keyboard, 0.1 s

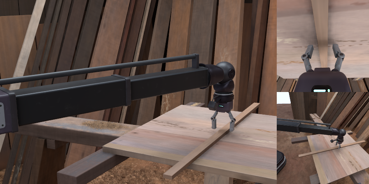R 283 460 1436, 0 100 0, -86 0 51, 52. Camera 541, 0 22 98, 100 2 0

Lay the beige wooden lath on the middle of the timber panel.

> r11
